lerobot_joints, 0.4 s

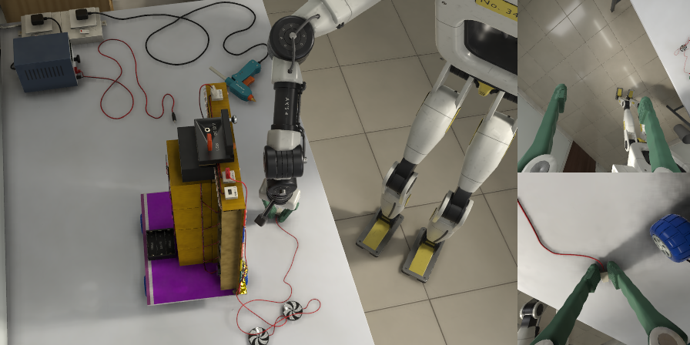R joints 93 25 -107 59 -68 1 -64, 565 -316 15, -14 -3 -99, 19 -98 0, 13. L joints 160 -1 143 49 -82 116 72, 567 477 713, 4 0 -100, 0 -100 0, 124. Torso joints 514. Camera 1373 30 1580, -48 -25 -84, -53 85 5
{"right_j1.pos": 93.5, "right_j2.pos": 24.9, "right_j3.pos": -107.2, "right_j4.pos": 59.3, "right_j5.pos": -67.8, "right_j6.pos": 1.2, "right_j7.pos": -64.2, "right_grip.pos": 11, "left_j1.pos": 160.3, "left_j2.pos": -1.3, "left_j3.pos": 143.3, "left_j4.pos": 49.3, "left_j5.pos": -81.7, "left_j6.pos": 115.5, "left_j7.pos": 71.6, "left_grip.pos": 100, "t1.pos": 514.3}

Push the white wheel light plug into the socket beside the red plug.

{"right_j1.pos": 93.7, "right_j2.pos": 25.3, "right_j3.pos": -106.9, "right_j4.pos": 60.4, "right_j5.pos": -67.9, "right_j6.pos": 0.9, "right_j7.pos": -63.7, "right_grip.pos": 0, "left_j1.pos": 160.3, "left_j2.pos": -1.3, "left_j3.pos": 143.3, "left_j4.pos": 49.3, "left_j5.pos": -81.7, "left_j6.pos": 115.5, "left_j7.pos": 71.6, "left_grip.pos": 100, "t1.pos": 514.4}
